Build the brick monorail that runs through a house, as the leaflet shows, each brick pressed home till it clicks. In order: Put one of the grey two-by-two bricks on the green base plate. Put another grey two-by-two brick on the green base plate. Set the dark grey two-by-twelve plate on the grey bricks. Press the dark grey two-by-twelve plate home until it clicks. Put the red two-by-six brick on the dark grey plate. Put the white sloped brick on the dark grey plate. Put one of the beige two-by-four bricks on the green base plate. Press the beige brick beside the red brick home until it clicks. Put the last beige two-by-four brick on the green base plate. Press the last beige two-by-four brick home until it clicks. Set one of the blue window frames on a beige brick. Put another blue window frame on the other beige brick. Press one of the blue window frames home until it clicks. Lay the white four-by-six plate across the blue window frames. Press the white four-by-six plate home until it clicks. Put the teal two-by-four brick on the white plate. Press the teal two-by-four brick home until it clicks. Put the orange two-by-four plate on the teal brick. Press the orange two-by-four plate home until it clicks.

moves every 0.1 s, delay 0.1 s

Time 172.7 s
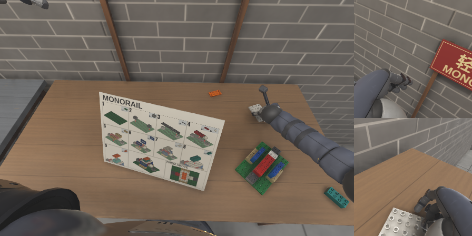C555 R603670375484586548595500532042t515507618i515586619m506544575r490540566l479539559e605600271 L430533344555556563571508430096t515512623i521394624m504394625r487393622l472396602e368565276 E513555

R500504500i500496492
R500502500t501505493i501497494
R500502500t500502502i500499502m500500499
R500502500t500504504i501494502m500500497r500500498l500500498
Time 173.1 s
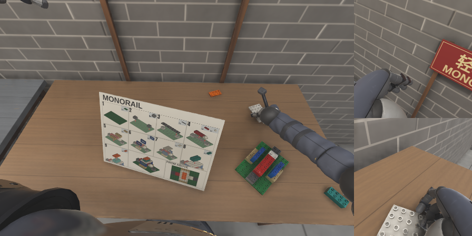C555 R603672375484586548595500532036t516512610i515582609m506544575r490540566l479539559e604601272 L430533344555556563571508430096t515512623i521394624m504394625r487393622l472396602e368565276 E513555

Rt500505504i501492502r500500497
Rt500506501i501494500m500500497l501500497
Rt500507498i501493497m500500497r500500497
Rm500500497r500500497l501501498
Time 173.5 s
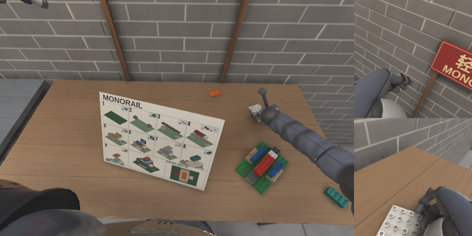C555 R603671376483586548595500532035t516512614i516580613m506544571r490540563l479539557e605601272 L430533344555555563571508430096t515512623i521394624m504394625r487393622l472396602e368565276 E513555

Rm500500497l500500498
R499500500i500493498m500500497r500500497l500500498
R499492499
R500482498m500500497r500501497l500501498
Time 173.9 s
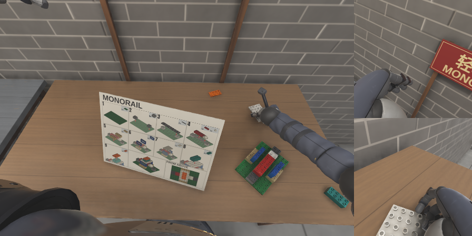C555 R602671375483586547595501532035t516512613i515580611m506544567r490540560l479540554e605600271 L430533344555555563571508430096t515512623i521394624m504394625r487393622l472396602e368565276 E513555

R502472489501500500500
R502468477503499501500m500500497r500501498l500501498
R501473464505497502500e534487464
R498479456506494502500
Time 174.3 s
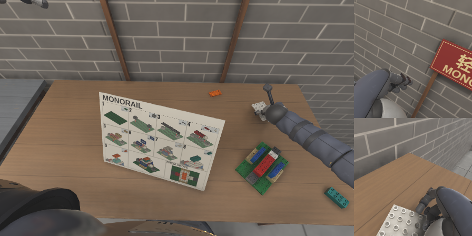C555 R603659368482585550594500533035t516512613i515580611m506544564r490541557l478541552e616596261 L430533344555556563571508430096t515512623i521394624m504394625r487393622l472396602e368565275 E513555

R494483453505493502500m500501499r500501499l500501499
R491482454504493502500
R488482454502492502500e522480462
R486483455500492501500r499502499e519478466
